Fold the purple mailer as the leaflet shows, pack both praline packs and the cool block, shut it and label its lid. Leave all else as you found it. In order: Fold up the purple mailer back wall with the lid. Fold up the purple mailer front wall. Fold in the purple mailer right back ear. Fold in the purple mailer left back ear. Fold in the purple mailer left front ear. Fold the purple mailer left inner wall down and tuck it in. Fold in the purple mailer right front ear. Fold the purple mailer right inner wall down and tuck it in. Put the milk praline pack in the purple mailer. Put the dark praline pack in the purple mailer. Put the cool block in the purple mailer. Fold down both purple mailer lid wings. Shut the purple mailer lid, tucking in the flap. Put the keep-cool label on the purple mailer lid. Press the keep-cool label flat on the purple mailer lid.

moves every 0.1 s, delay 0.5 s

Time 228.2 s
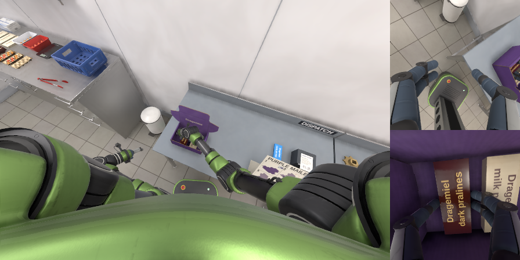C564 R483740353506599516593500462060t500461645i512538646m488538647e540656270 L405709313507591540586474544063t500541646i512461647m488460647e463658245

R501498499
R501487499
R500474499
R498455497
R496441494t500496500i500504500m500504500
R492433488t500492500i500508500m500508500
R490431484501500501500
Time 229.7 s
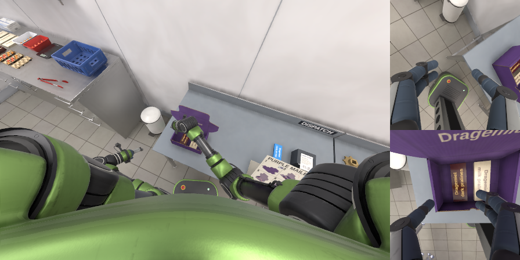C564 R478703350502598519593505463079t500452645i512547646m488547647e543658263 L405709313507591540586474544063t500541646i512461647m488460647e463658245

R530441529507501504500
R536446531507501502500
R545457532507501499500
R552469534506502496500
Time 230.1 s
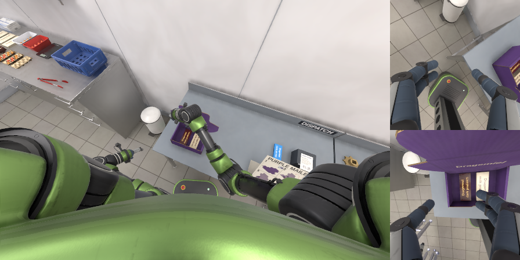C564 R478681357495597524593513465079t500452645i512547646m488547647e542656267 L405709313507591540586474544063t500541646i512461647m488460647e463658245

R559485533504503493500
R563498532502503491500
R565509528499502490500
R565516525498502490500
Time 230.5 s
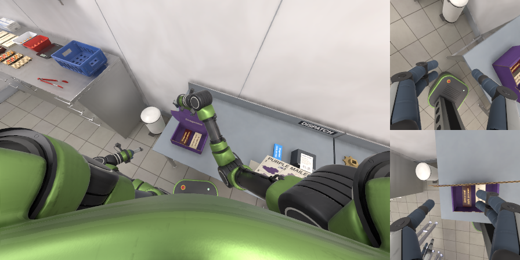C564 R488662367492594532592520465079t500452645i512547646m488547647e541655274 L405709313507591540586474544063t500541646i512461647m488460647e463658245

R566520521497502490500
R567522518496502490500
R568523515496501491500
R568523512496501491500
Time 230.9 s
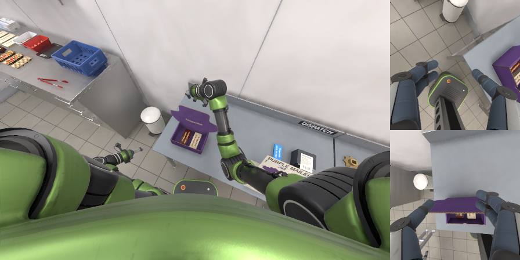C564 R507657378499593536592515463079t500452645i512547646m488547647e544653280 L405709313507591540586474544063t500541646i512461647m488460647e463658245

R568524508495500492500
R568524505495500493500
R569524502494500493500
R569524499494500494500
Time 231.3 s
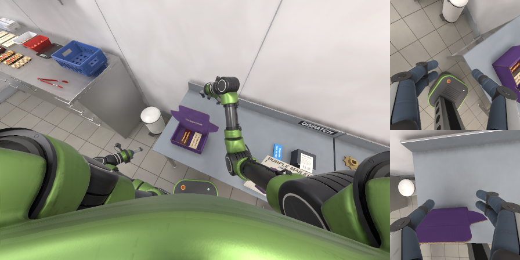C564 R528664385510594532592503461079t500452645i512547646m488547647e549652284 L405709313507591540586474544063t500541646i512461647m488460647e463658245

R569523496494500495500
R568523493494499495500
R568524489494499496500
R567525486493499497500
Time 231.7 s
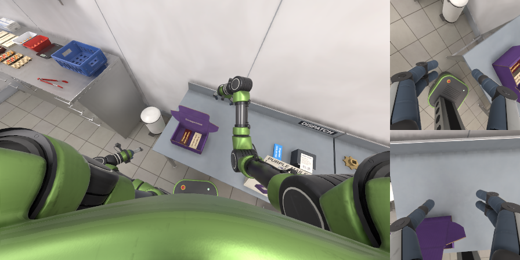C564 R550672388518595527592493461079t500452645i512547646m488547647e555651286 L405709313507591540586474544063t500541646i512461647m488460647e463658244

R566526482493499498500
R565526479493499498500
R563527475494499499500
R562527472494499500500
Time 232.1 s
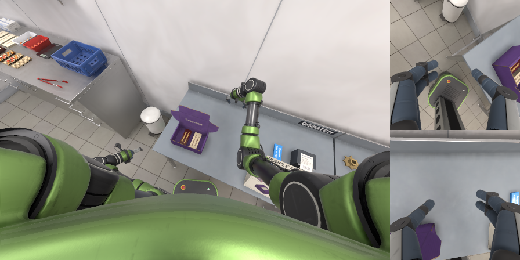C564 R573680386523595520592485463079t500452645i512547646m488547647e562650287 L405709313507591540586474544063t500541646i512461647m488460647e463658244

R560527469494499501500
R559526466494499502500
R557526462494499503500
R555526459495499504500
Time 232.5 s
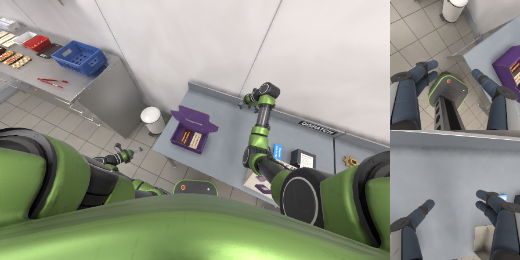C564 R594689381525596513592481465079t500452645i512547646m488547647e569649287 L405709313507591540586474544063t500541646i512461647m488460647e463658244

R553527456495500504500
R551526454496500505500
R548526451496501505500
R545526448497502506500
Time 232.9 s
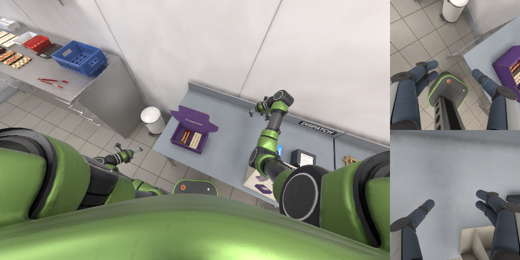C564 R614698371524597507592480468079t500452645i512547646m488547647e576649285 L405709313507591540586474544063t500541646i512461647m488460647e463658245

R542526445498502507500
R539525443499502507500
R536525441499502508500
R532526440499502508500
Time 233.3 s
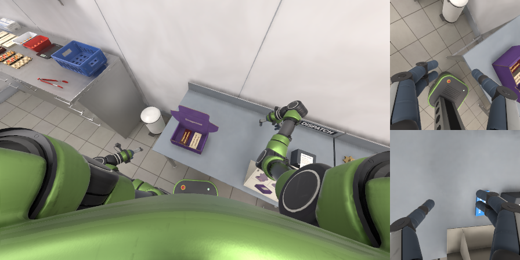C564 R631707356518598502594483469079t500452645i512547646m488547647e583648282 L405709313507591540586474544063t500541646i512461647m488460647e463658245

R527530441500503508500
R521532446501502507500
R512525462
R506514479500501502500
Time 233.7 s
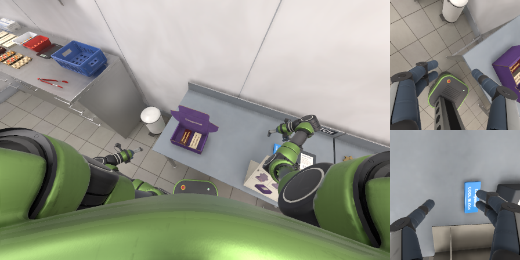C564 R644715339510599500594490468079t500452645i512547646m488547647e590647277 L405709313507591540586474544063t500541646i512461647m488460647e463658245

hold
hold
hold
hold
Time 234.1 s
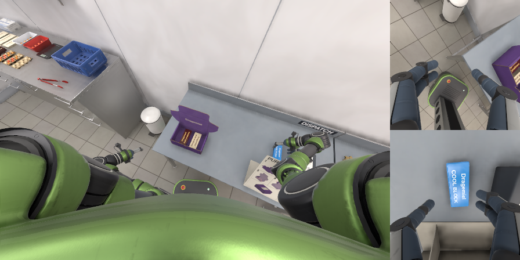C564 R653725321501600500594499465079t500452645i512547646m488547647e597646272 L405709313507591540586474544063t500541646i512461647m488460647e462658245

hold
hold
R498498500
R497498500
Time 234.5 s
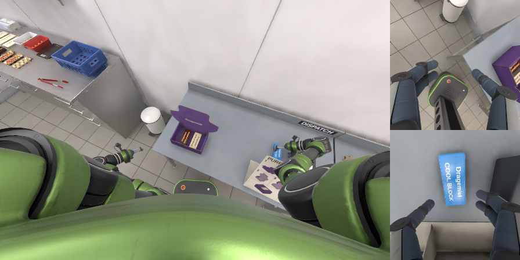C564 R654728317500600500593500464079t500452645i512547646m488547647e599646270 L405709313507591540586474544063t500541646i512461647m488460647e462658245

hold
hold
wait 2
R501511498
R502523498500501500500
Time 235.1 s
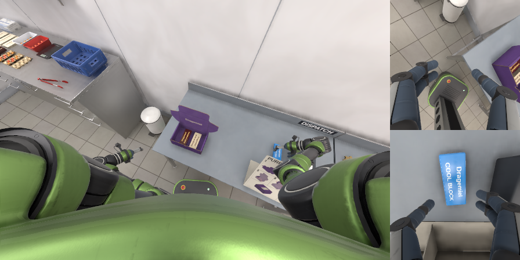C564 R653728318500600500593500464079t500452645i512547646m488547647e599646270 L405709313507591540586474544063t500541646i512461647m488460647e462658245

R501532498
R500533499t500501500i500499500m500499500
R500526499t500505500i500497500m500497500
R499518499t500502500i500498500m500498500
R499509499t500504500i500497500m500497500
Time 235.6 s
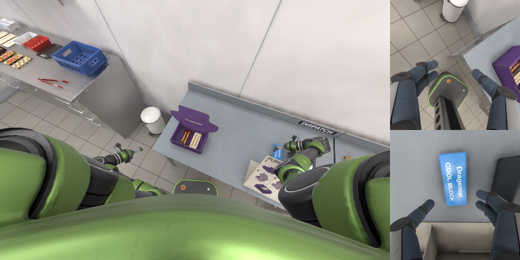C564 R654729317500600500593500464079t500452645i512547646m488547647e599646270 L405709313507591540586474544063t500541646i512461647m488460647e463658245

Rt500499500i500499500m500499500
R499500499
Rt500505500i500496500m500496500
Rt500513500i500488500m500488500
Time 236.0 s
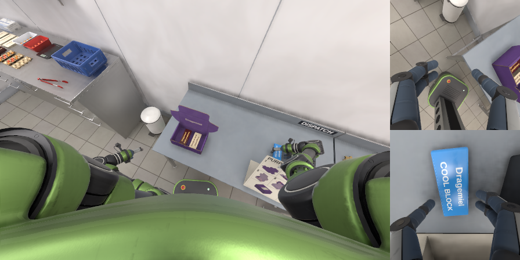C564 R654740317500600500593500464075t500454645i512546646m488546647e605641273 L405709313507591540586474544063t500541646i512461647m488460647e462658245

Ri500488500m500488500
Rt500501500i500499500m500499500
Rt500504500i500497500m500497500
Rt500508499i500495499m500495499
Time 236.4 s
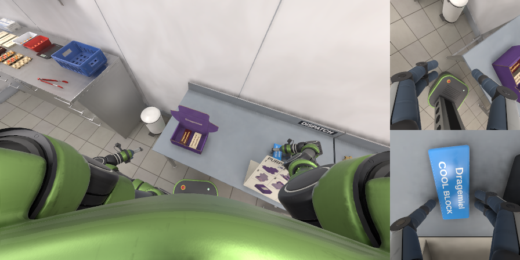C564 R654741317500600500593500464074t500454645i512545646m488545647e607639275 L405709313507591540586474544063t500541646i512461647m488460647e462658245

Rt500510498i500492499m500493499
Rt500509498i500492499m500492499
Ri500492499m500492499
hold
hold
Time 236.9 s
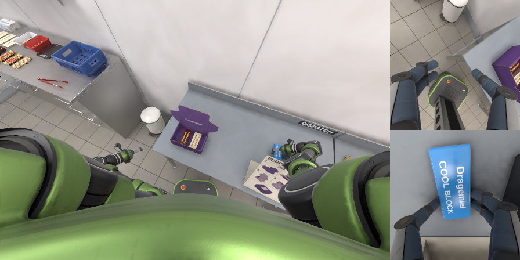C564 R654741317500600500593500464056t500464645i512537647m488537647e607639275 L405709313507591540586474544063t500541646i512461647m488460647e462658245

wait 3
R501483501
R501469504
R497459509
R490459516500499499500
R481465528500499498500
R473472541500498498500
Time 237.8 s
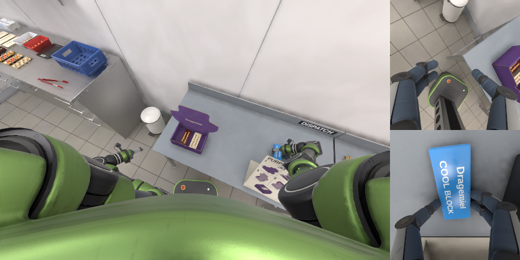C564 R654741317500600500593500464054t500465645i512536646m488536646e607639275 L405709313507591540586474544063t500541646i512461647m488460647e462658245

R466479551500497497500
R460485555501497497500
R455489556501497497500
R450491554502497498500
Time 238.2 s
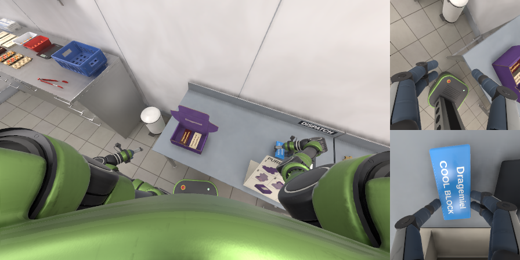C564 R653731320500600500593500464054t500465645i512536646m488536646e600644272 L405709313507591540586474544063t500541646i512461647m488460647e462658245

R447493551502497498500
R444495547503497499500
R441496544503497499500
R439497541503497499500
